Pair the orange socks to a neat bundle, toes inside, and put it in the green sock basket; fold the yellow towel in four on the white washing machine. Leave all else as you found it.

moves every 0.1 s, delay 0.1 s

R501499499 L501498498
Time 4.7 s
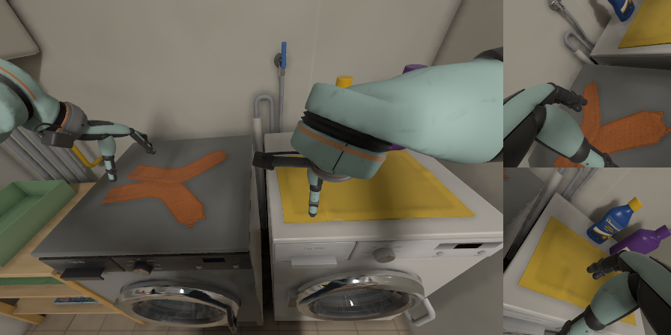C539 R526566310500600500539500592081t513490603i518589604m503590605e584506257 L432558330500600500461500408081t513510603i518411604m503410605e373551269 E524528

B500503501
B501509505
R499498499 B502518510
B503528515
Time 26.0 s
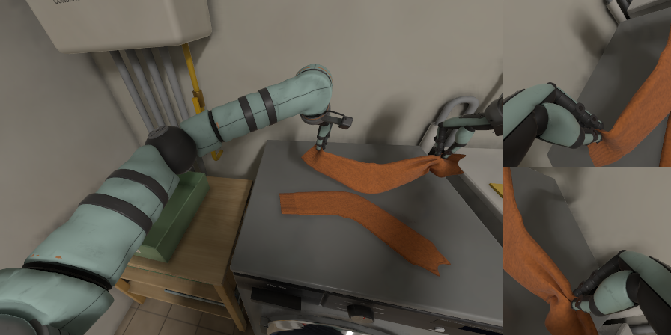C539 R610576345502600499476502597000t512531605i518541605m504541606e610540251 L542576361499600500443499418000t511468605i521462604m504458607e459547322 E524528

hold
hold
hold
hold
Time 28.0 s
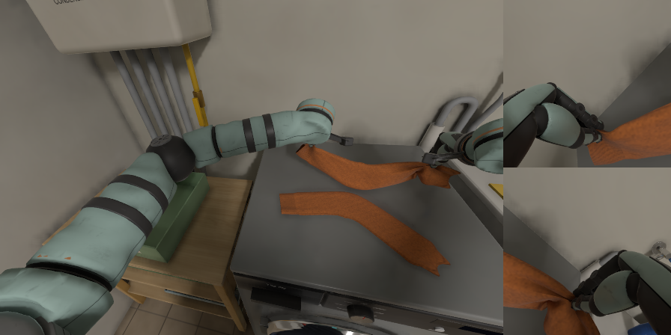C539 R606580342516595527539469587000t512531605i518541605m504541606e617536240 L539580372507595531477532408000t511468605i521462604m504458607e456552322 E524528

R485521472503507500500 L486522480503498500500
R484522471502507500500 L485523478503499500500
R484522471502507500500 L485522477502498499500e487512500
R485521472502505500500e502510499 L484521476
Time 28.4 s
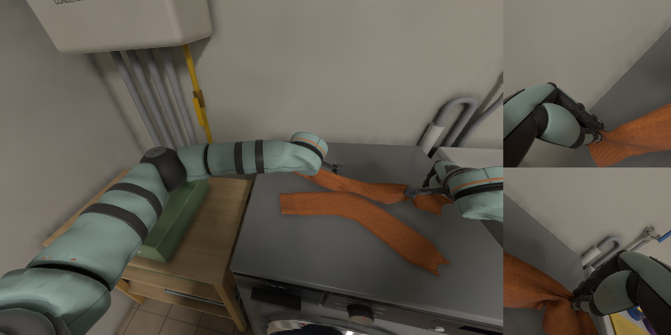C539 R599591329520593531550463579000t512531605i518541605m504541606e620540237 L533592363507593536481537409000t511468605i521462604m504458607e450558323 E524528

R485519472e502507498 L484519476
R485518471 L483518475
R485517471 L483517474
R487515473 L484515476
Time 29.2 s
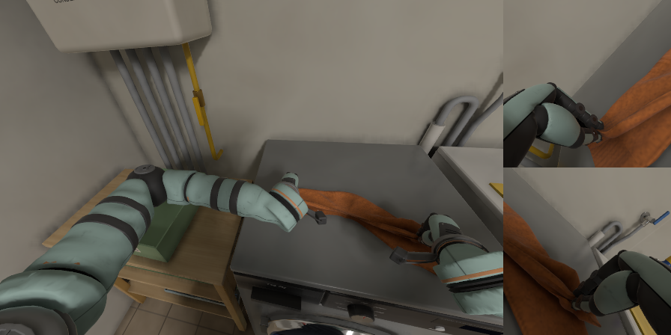C539 R588606307521593531552462577000t512531605i518541605m504541606e623548233 L520606344508593536482537409000t511468605i521462604m504458607e439568321 E524528

R497498494t501500498i499511501m499510499 L496498495t502501498i498492501m500492499
R498496497t500490499i499518501m499517499 L498496497t502510499i498482502m500488498
R498497497t501487500i499516500 L498497497t503512499i499479500m500485499
Rm500510500 Lt502511500i499482499m500489500
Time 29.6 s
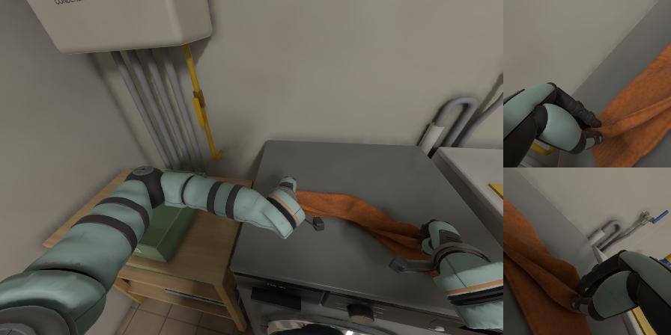C539 R587606305521593531552463577012t513528604i518553606m503553605e623549233 L519606342507593536482537409010t512473604i519452606m503449605e438569321 E524528

R499498499i499504499m500504500 Lt500505500i499492499
Rt500498500i500501500 Li500499500m500499500
hold
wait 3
R496494494 L496494493
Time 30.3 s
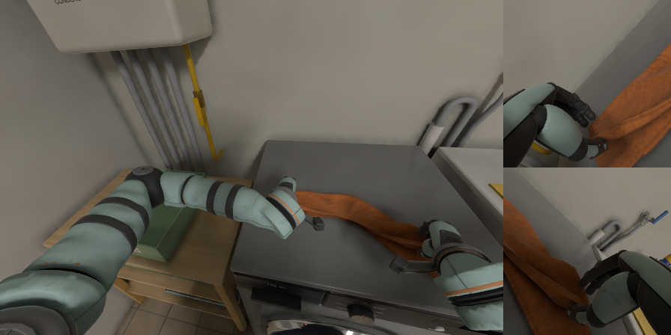C539 R587606304521593531552463577026t513520605i518559606m503559605e623549232 L518606342507593536482537409026t513480604i518442605m503442605e438569321 E524528

R493488488e500492499 L493488487
R492481487 L492479487
R494476490t500498500i500502500m500502500 L492473489t500503500i500496500m500496500
R497477493499497500500t500492500i500508500m500508500 L487473493t500509500i500491500m500491500
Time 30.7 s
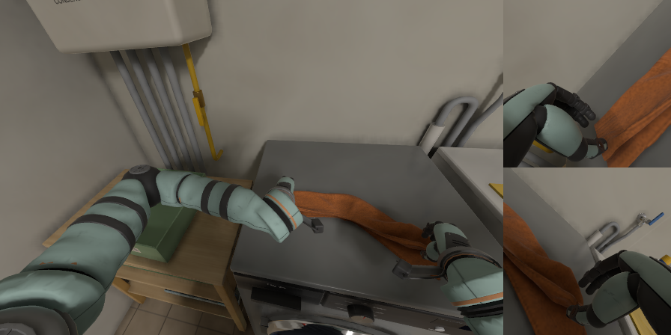C539 R585602301521593531552463577026t513520605i518559606m503559605e624546231 L516601338508593536482537409026t513480604i518442605m503442605e436567321 E524528

R500483495497492500500t500490500i500509500m500509500 L479477497499502501500t500512500i500488500m500487500
R502490497496488500500 L473484502497508502500
R502495498496485500500t500496500 L469490505495513504500i500495500m500495500
R502498499495483500500 L461491507494515505500e442474480
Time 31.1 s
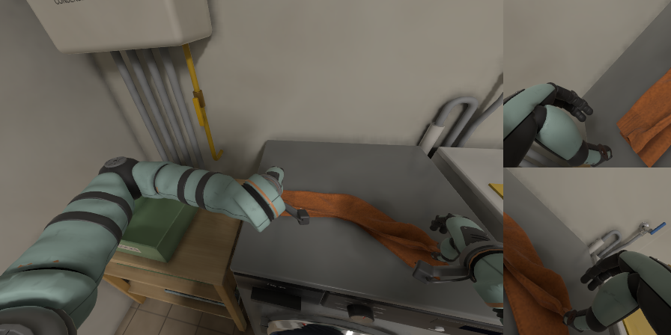C539 R585595299518594530544465583043t513511605i518567606m503567605e625540225 L508592337508594534476535409048t512491604i518430605m503430605e426561320 E524528

R503499499495483500500 L454490509493516505500e435468469
R503498499496483500500 L451489510493517505500
R503499499496483501500 L451489509493517505500
R503501499495483501500 L451490509493517504500
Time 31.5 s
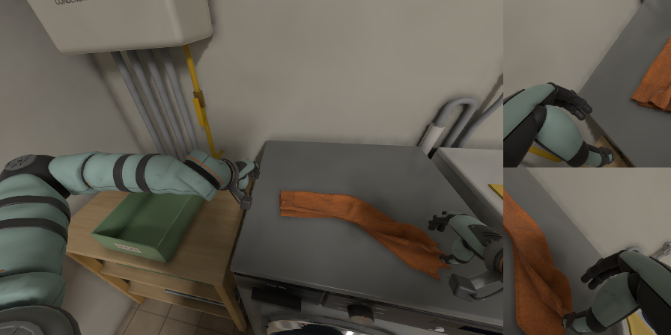C539 R586595299512596527524471593046t513510605i518568606m503568605e628537214 L492589340508597524456525414052t513493604i518429605m503428605e400548307 E524528

R504501500495482500500 L451490510493517504500
R504501501495482500500 L451490510493516505500
R504501500495483501500 L452489510493516505500
R504500500495483501500 L455489510494516504500
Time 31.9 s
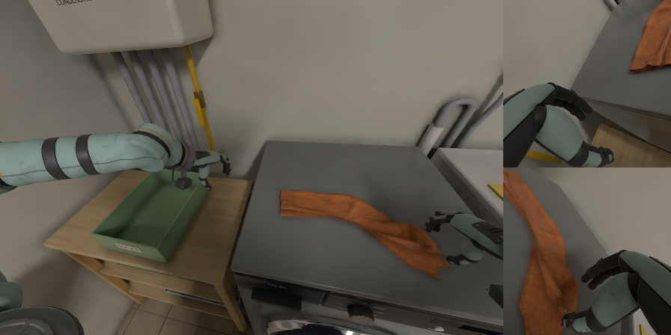C539 R588596299504598521495479598046t513510605i518568606m503568605e628536209 L468586345505599510432511428052t513493604i518429605m503428605e385533288 E524528

R504500500496483500500 L460491508495514504500
R504501500496483500500 L469493505496511503500
R504501500495483500500 L479494503497509502500
R503500500496484500500 L490496501
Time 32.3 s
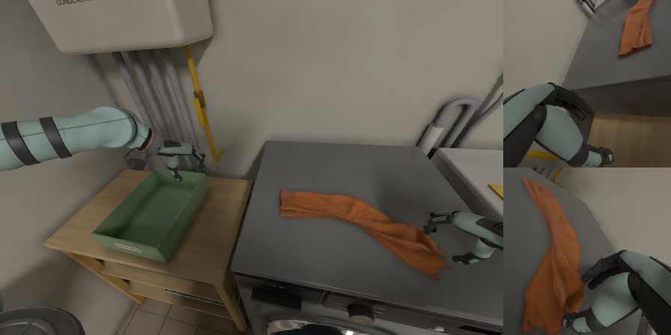C539 R589597299498599514470486594046t513510605i518568606m503568605e628533208 L450582349501600502418502442052t513493604i518429605m503428605e383528280 E524528

R503500500496486500500e499499508 L497498499
R502500499497489500500 L500499498
R501499499498492500500
R500499499499495500500
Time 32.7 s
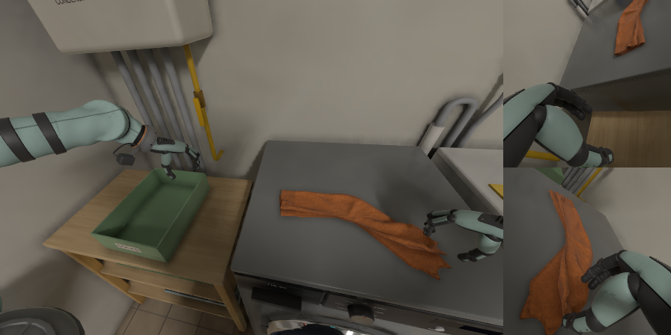C539 R590597299496600508452491587046t513510605i518568606m503568605e627532210 L447581349500600501416501446052t513493604i518429605m503428605e383528280 E524528

hold
hold
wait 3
R501499498
L500499499
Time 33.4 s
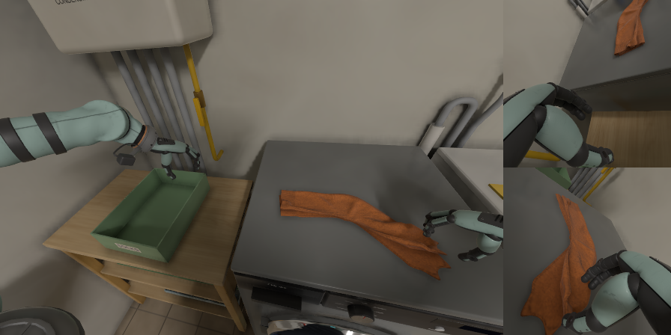C539 R590598299496600507448492585046t513510605i518568606m503568605e627533211 L447581349500600501416501446052t513493604i518429605m503428605e383528280 E524528

R500499499
hold
hold
R499499500500503500500t500504500i500497500m500497500
R499499500500506500500t500506500i500495500m500495500
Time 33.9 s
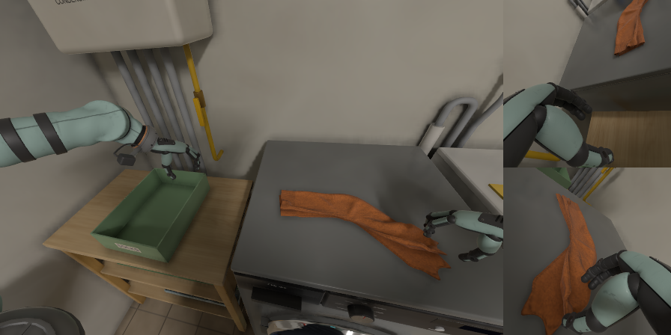C539 R591598299496600507448492585046t513510605i518568606m503568605e627533211 L447581349500600501416501446052t513493604i518429605m503428605e383528280 E524528

R498500500500510500500i500495500
R497500501500513499500i500498500m500499500
R497501502499515499500t500509499i500494499m500498500
R497501502499516500500t500502499i500497499m500499500
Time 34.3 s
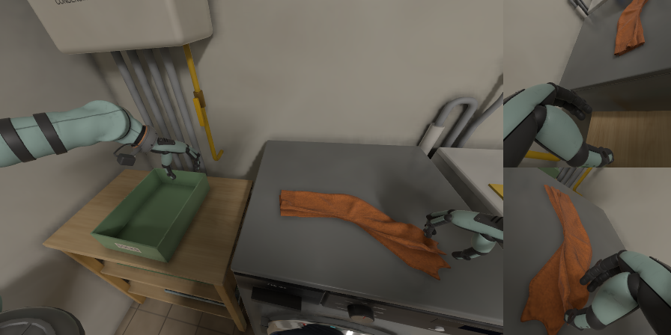C539 R590598300497600507460492591036t513515605i518564606m503564605e627531212 L447581349500600501416501446052t513493604i518429605m503428605e383528280 E524528

R496501503500517500500t500499500i500501500
R496501503500517500500i500502500e498498510
R497501502500517500500e497498512
R497500502500517500500
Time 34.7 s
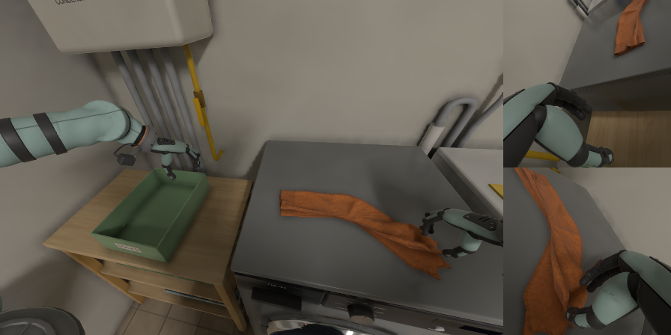C539 R589599301499600507484493598033t513517604i518562605m503563605e626530215 L447581349500600501416501446052t513493604i518429605m503428605e383528280 E524528

R497500503500517500500
R496501502499518500500
R497501502500518500500
R498501502500516500500
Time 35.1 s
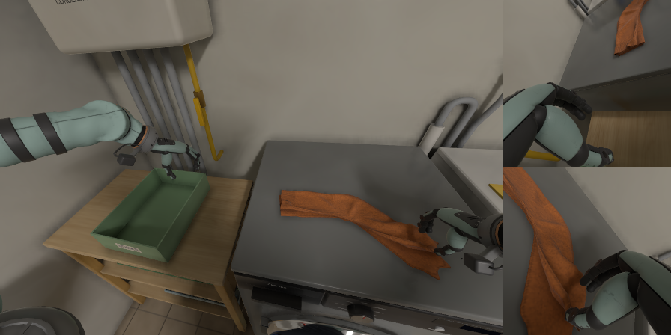C539 R587600303501600506510494599033t513516604i518562605m503563605e625530220 L447581349500600501416501446052t513493604i518429605m503428605e383528280 E524528

R498502501500514500500
R498502500500512500500
R498507501500508500500
R498513501
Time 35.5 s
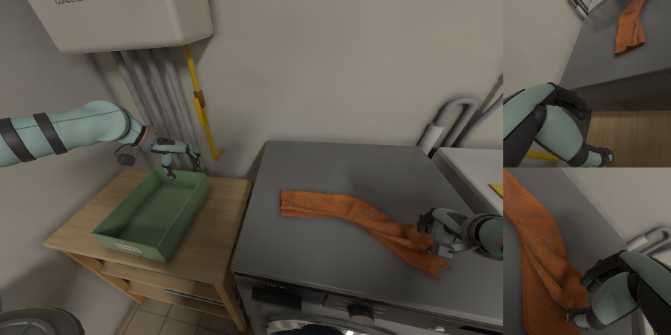C539 R586602304502600505532494595033t513516604i518562605m503563605e623531226 L447581349500600501416501446052t513493604i518429605m503428605e383528280 E524528

R499516500
R500515500
R500508499
hold
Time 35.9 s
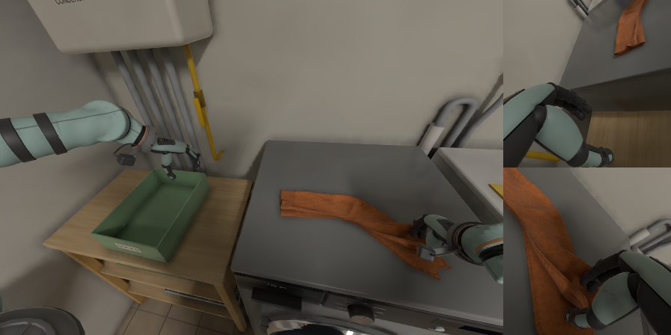C539 R586608305502600505534494594033t513516604i518562605m503563605e623535230 L447581349500600501416501446052t513493604i518429605m503428605e383528280 E524528

R500499498 L500498498
Rt500503500i500498500m500498500
Rt500505500i500496500m500495500
Rt500505500
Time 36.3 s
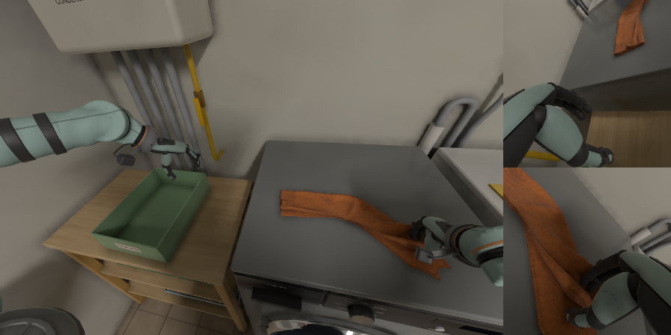C539 R586609305502600505534494594033t513517605i518562605m503563605e623535230 L447581349500600501416501446052t513493604i518429605m503428605e383528280 E524528

Rt500505500i500496500m500495500
Rt500504500i500496500m500495500
Rt500504500m500495500
Rt500504500i500496500m500495500
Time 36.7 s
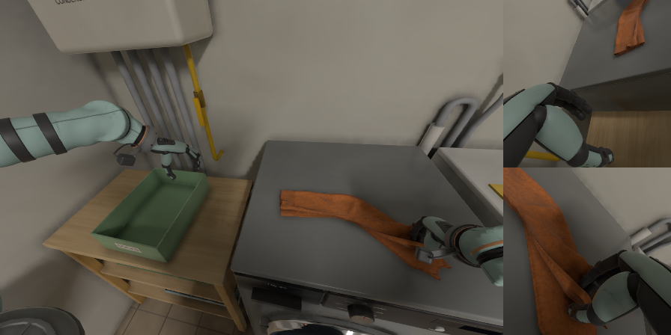C539 R586609305502600505534494594021t513523605i518557605m503556605e623535230 L447581349500600501416501446052t513493604i518429605m503428605e383528280 E524528

Rt500504500i500496500m500495500
Rt500504500i500496500m500495500
Rt500504500i500496500m500495500
Rt500505500i500496500m500495500
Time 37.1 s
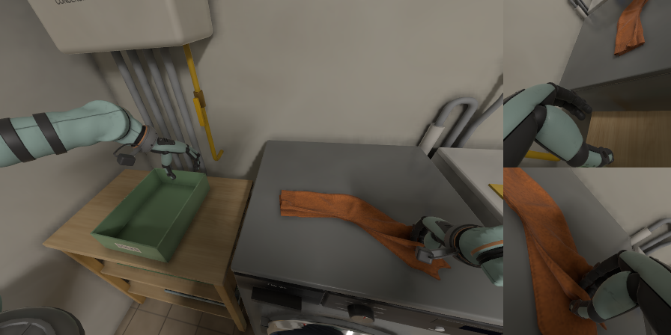C539 R586609305502600505534494594012t513527605i518553605m503551605e623535230 L447581349500600501416501446052t513493604i518429605m503428605e383528280 E524528

Rt500505500i500496500m500495500
Rt500505500i500496500m500495500
Rt500505500i500496500m500495500
Rt500505500i500495500m500494500
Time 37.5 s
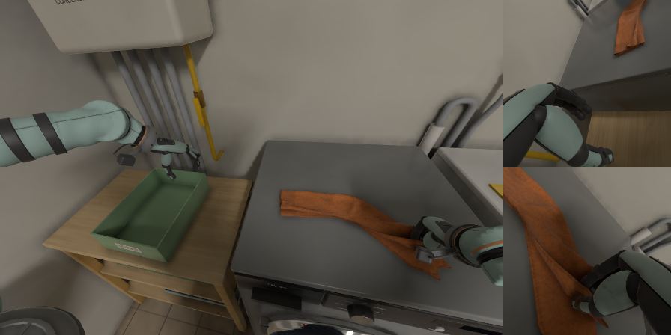C539 R586609305502600505534494594001t513533605i518548605m503544605e623535230 L447581349500600501416501446052t513493604i518429605m503428605e383528280 E524528

Rt500507499i500495500m500494499
Ri500494499
Rt499504499i500492498
Rt500509497i499494498m501496498
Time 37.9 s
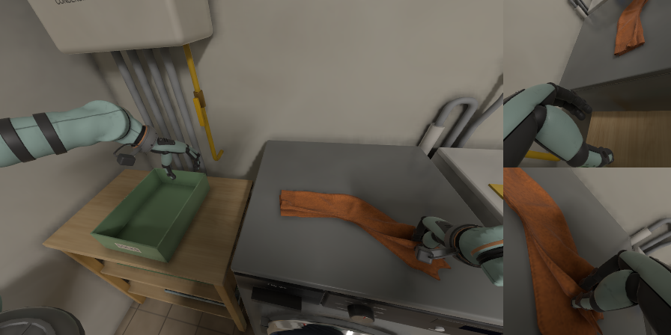C539 R586609305502600505534494594000t513533606i518546606m502541607e623535230 L447581349500600501416501446052t513493604i518429605m503428605e383528280 E524528

Rt500516495i498491497m501494497
Rt501523492i498488495m502492496
Ri498487495
Rm501492496
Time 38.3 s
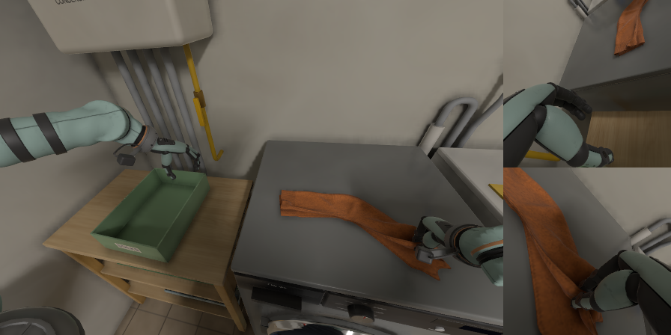C539 R586609305502600505534494594000t514533606i519544606m503540606e623535230 L447581349500600501416501446052t513493604i518429605m503428605e383528280 E524528

Rt500523491
hold
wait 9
R500498499
R499495498500502500500
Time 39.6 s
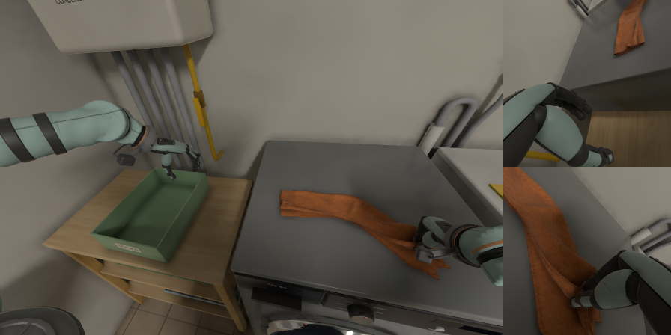C539 R586609305502600505534494594000t515533606i515544606m506541607e623535230 L447581349500600501416501446052t513493604i518429605m503428605e383528280 E524528

R498492497500505500500
R498491496500506500500
R498491497500505500500
R498494498
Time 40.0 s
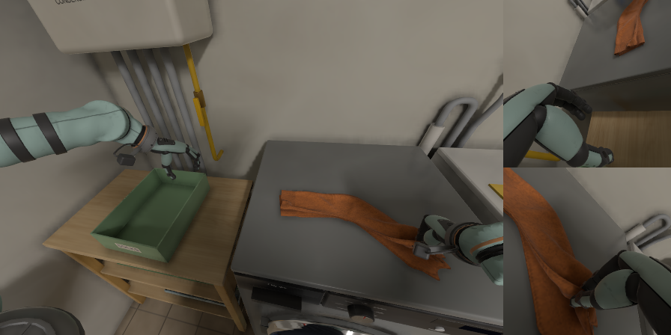C539 R585607304503600505539494592000t515533606i515544606m506541607e623534230 L447581349500600501416501446052t513493604i518429605m503428605e383528280 E524528

hold
hold
hold
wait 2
R499499497500502500500
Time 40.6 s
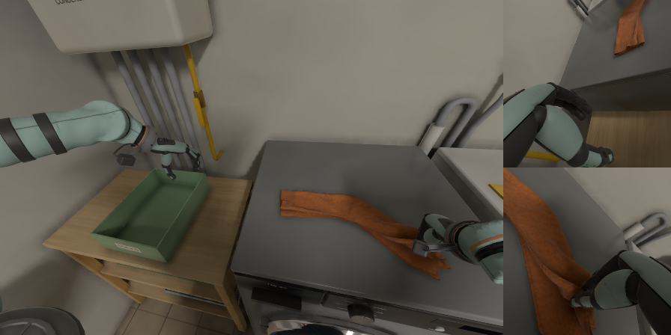C539 R585606304503600505541495591000t515533606i515544606m506541607e622533231 L447581349500600501416501446052t513493604i518429605m503428605e383528280 E524528

R497499496500505500500
R495499496500507500500e495497510
R494499495500509500500e494495511
R493501494500510500500
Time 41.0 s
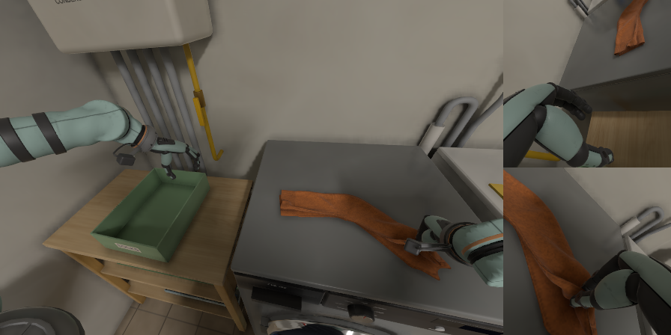C539 R583606302503600504549495587000t515533606i515544606m506541607e621532233 L447581349500600501416501446052t513493604i518429605m503428605e383528280 E524528

R493503493500509500500
R494505493500507500500
R495503496500505500500t500523491
R497501497500503500500t499515495i502493497m498497497
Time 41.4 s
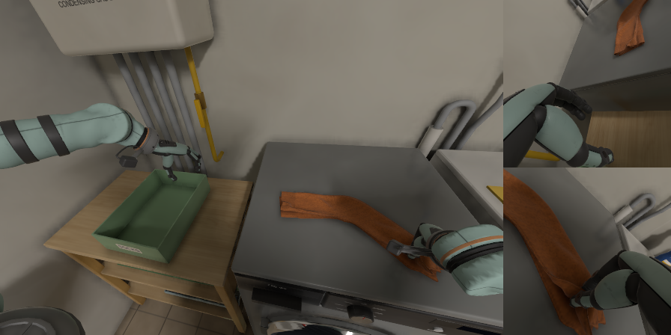C539 R581609301503600504559495580000t515533606i515544606m506541607e619533238 L448583349500600501416501446052t513493604i518429605m503428605e383528281 E524528

R498498497t498499498i502504499m498508499
R498496497t498488498i501512500m498516499
R498495497t497485498i501514499
R499489498m499512499
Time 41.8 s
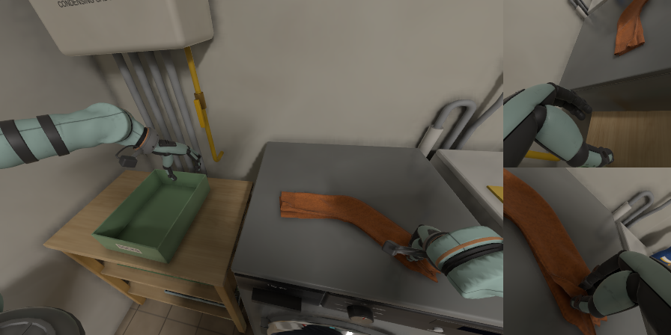C539 R579608300504600504561495579010t514528605i517551606m504551606e618533239 L448582349500600501416501446052t513493604i518429605m503428605e383528280 E524528

R501483499t499500500i501500500m500500499
R503482498500496500500t500499500i500501500m500503500
R505485497500492500500t500494500i500506500m500507500
R506490498501488500500t500488500i500512500m500512500
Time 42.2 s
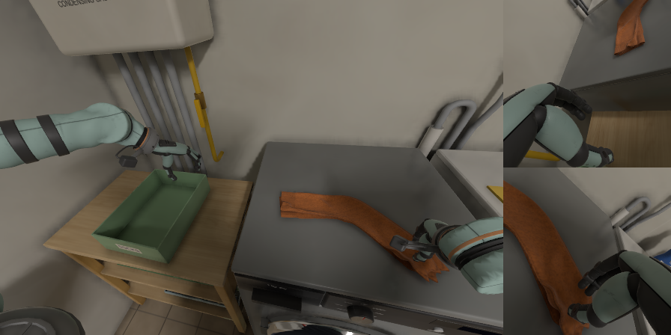C539 R580603300503600504559495581022t513522604i518557605m504556605e619530236 L448582349500600501416501446052t513493604i518429605m503428605e383528280 E524528

R505495498501485500500
R504497498501483500500
R504497498500482500500m500502500
R504497498500482501500
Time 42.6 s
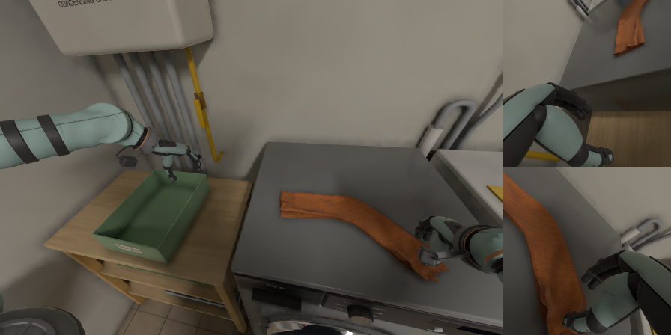C539 R582600299503600506537494593045t512511604i518568605m504568605e623531228 L448582349500600501416501446052t513493604i518429605m503428605e383528280 E524528

R504498498500482501500
R505498498501482500500
R505498498501482500500
R505498498500482500500
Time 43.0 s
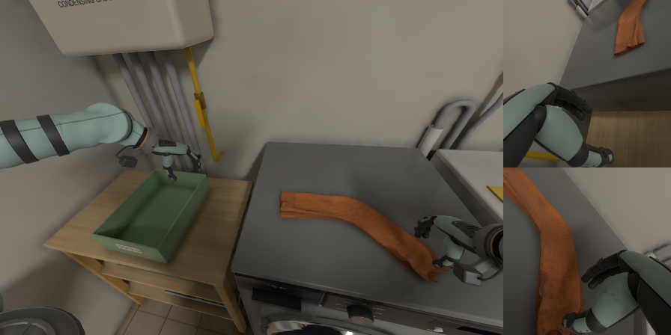C539 R584600299501600507510493599046t512510604i518568605m504568605e626532219 L448582349500600501416501446052t513493604i518429605m503428605e383528281 E524528

R506497498500482500500
R506497498501482500500
R505498497501482500500
R505498498501482500500
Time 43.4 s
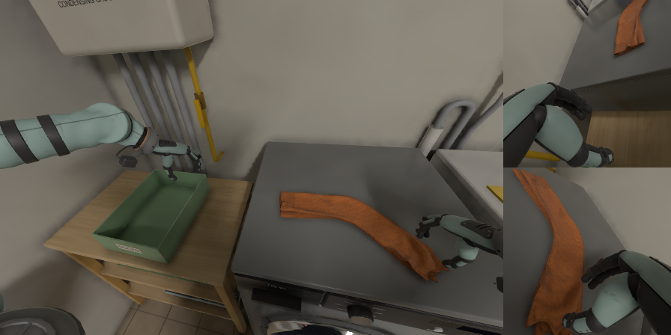C539 R586599299499600507483493598046t512510604i518568605m504568605e627532214 L448582349500600501416501446052t513493604i518429605m503428605e383528281 E524528

R505497498500482500500
R505498498500484500500
R505498499501485500500
R504498499501488499500
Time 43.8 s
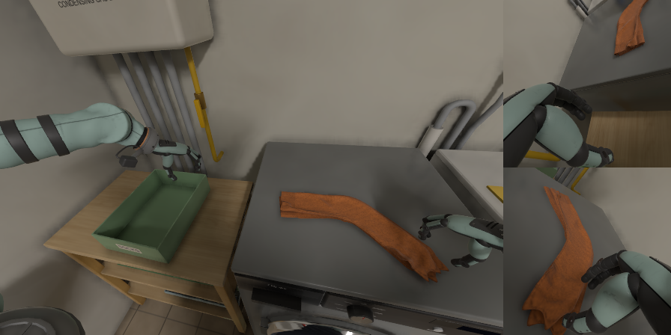C539 R588599298496600507459492591046t512510604i518568605m504568605e627531211 L448582349500600501416501446052t513493604i518429605m503428605e383528281 E524528

R502498498501492500500
R500498498500496500500
hold
hold
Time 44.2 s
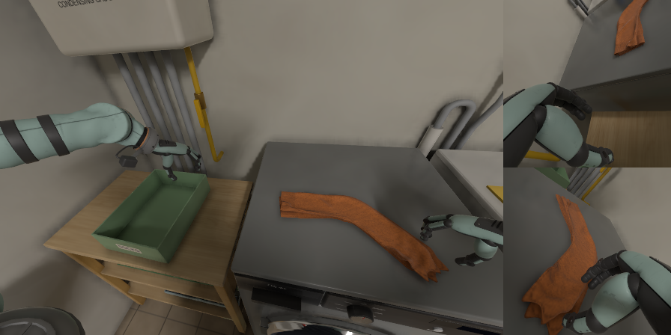C539 R589599298496600507450491586046t512510604i518568605m504568605e627532211 L448582349500600501416501446052t513493604i518429605m503428605e383528281 E524528

R500499499
R500501499
R499508497
R498515496500501500500e500502504
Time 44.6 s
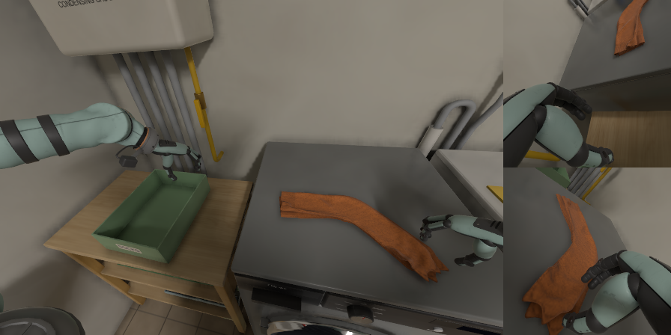C539 R589600298496600507450492586046t512510604i518568605m504568605e627533211 L448582349500600501416501446052t513493604i518429605m503428605e383528281 E524528

R498520496e499503509
R498521498500501500500
R499519498
R500517498t500504500i500497500m500497500
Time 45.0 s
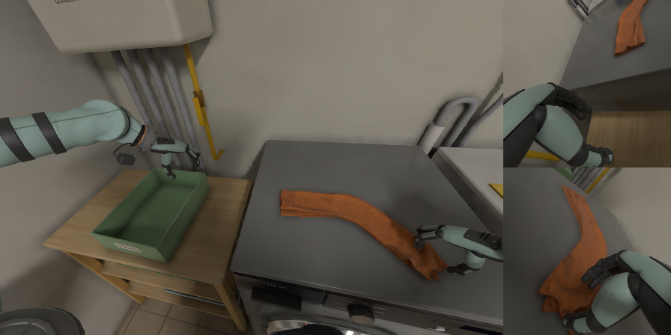C539 R588607297496600507451492587046t512510604i518568605m504568605e627533213 L447581349500600501416501446052t513493604i518429605m503428605e383528279 E524528

R500510499t500506500i500495500m500495500
R499502501i500495500
R498502502499500500500i500495500m500495500
R498501503497500499500i500495500m500495500
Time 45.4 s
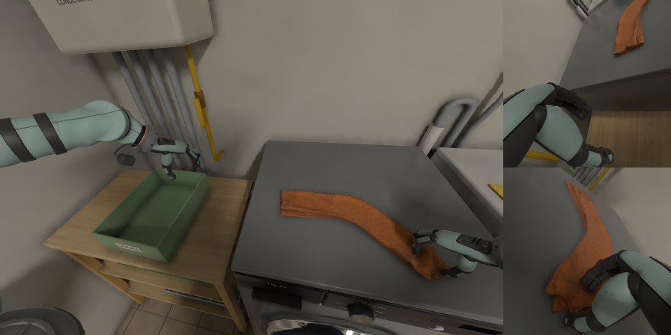C539 R588611297496600507451492587039t512512604i518564606m504564605e627535215 L448581349500600501416501446052t513493604i518429605m503428605e383528280 E524528

R498501503t501505500i500494500m500495500
R498501502499500499500t501504500i500494500m500496500
R499501501t500504500i500495500m500496501
R499501501500500500500t500504500i500495500m500496501
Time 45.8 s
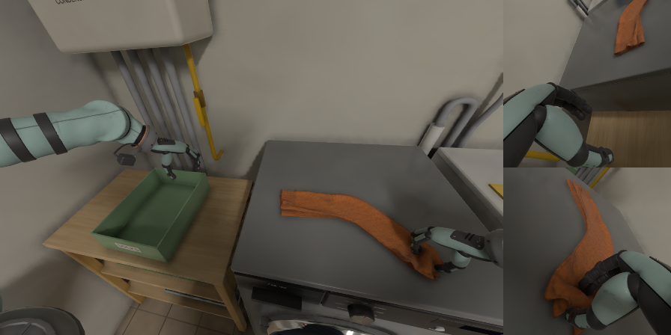C539 R587611299498600504451495587028t513517604i518557605m504557605e627534217 L448581349500600501416501446052t513493604i518429605m503428605e383528280 E524528

R499501501t500504500i500495500m500496501
R499501501501500500500t500504500i500495500m500495500
R499501501t500504500i500495500m500495500
R499501501501500501500t500505500i500495500m500495500
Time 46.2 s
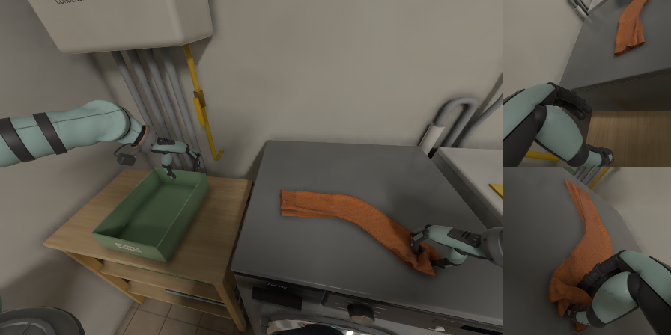C539 R586610300497600506451494587018t513521604i518552605m504552605e627534218 L448581349500600501416501446052t513493604i518429605m503428605e383528280 E524528

R499501501501500501500t500505500i500495500m500496500
R499501501502500501500t500505500i500495500m500496500
R499501500503500502500t500505500i500494500m500496500
R500501500503500502500t500505500i500494500m500496501
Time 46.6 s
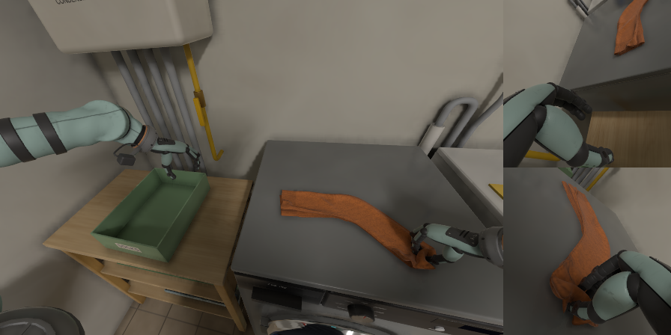C539 R586610301495600508451490587008t513526605i518546606m504546605e627535219 L448581349500600501416501446052t513493604i518429605m503428605e383528280 E524528

R500501500503500502500t500506500i500494499m500496501
R499500500503499501500t499507499i500495498m500495500
R497494502t499503499m500494499
R494486504499498499500t500510497i499496498m500497498
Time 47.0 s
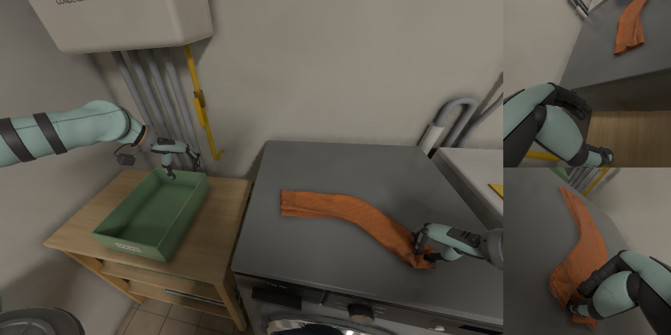C539 R585610302493599513451486586003t513526606i518541605m503543606e627536218 L447581349500600501416501446052t513493604i518429605m503428605e383528280 E524528

R491478506498497498500t501517495i499493497m500496497
R488473508498497498500t501523492i499490495m501495496
R484469510497496497500t502523492m501494497
R482469512496494496500t502523492
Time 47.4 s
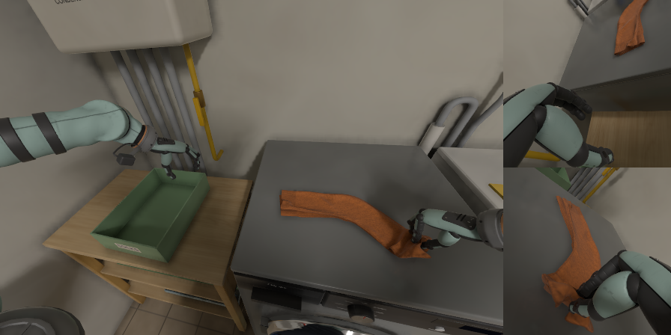C539 R581601305495599509447490584001t512526605i515540604m504542605e626533220 L447581349500600501416501446052t513493604i518429605m503428605e383528280 E524528

R485473511497495497500
R489480508498496498500e492488513
R494489503e495493508
hold
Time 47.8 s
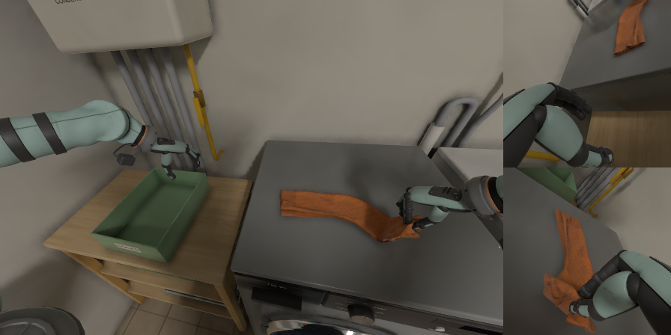C539 R575591309499600505441496581001t512526605i515539604m504541605e622527226 L447581349500600501416501446052t513493604i518429605m503428605e383528279 E524528

hold
hold
hold
hold
R494492504499498498500
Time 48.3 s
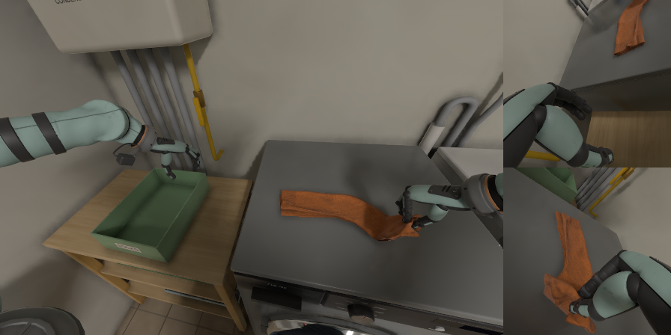C539 R575591309499600505441496581001t512526605i515539604m504541605e622527226 L447581349500600501416501446052t513493604i518429605m503428605e383528280 E524528

R488485509497496496500
R481479514496494495500
R475474518495492494500
R470475522493490493500
